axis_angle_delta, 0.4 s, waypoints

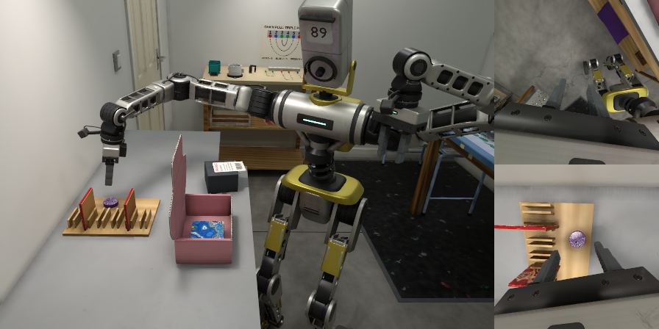R 473 -532 116, 14 -12 -98, -67 -74 0, 66. L 290 260 341, 0 0 -100, -42 -91 0, 40. Base. Camera 1156 372 698, -77 -45 -45, -52 86 4

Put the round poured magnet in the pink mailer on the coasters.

right position: 0.1 -0.3 -3.2; rotation: -0.71 -0.68 -0.15 0.6
left position: 0.0 0.0 0.0; rotation: 0.30 0.86 0.41 0.1
base: 0.0 0.0 0.0
